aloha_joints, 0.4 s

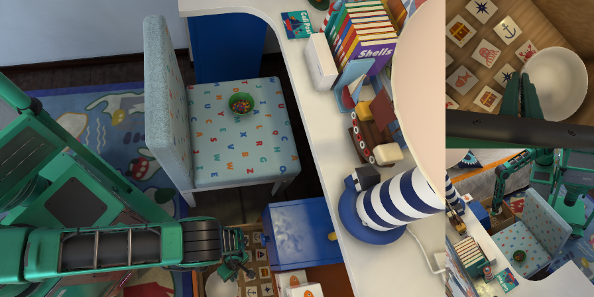R joints -43 97 4 75 24 7 50, 712 240 222, 22 -25 -94, -20 -96 20, 5. Camera 668 239 1544, -25 31 -92, 79 62 -1
[-0.754, 1.696, 0.068, 1.306, 0.416, 0.126, 0.872, 0.04]

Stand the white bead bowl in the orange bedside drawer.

[-0.754, 1.720, 0.066, 1.280, 0.412, 0.122, 0.869, 0.00]
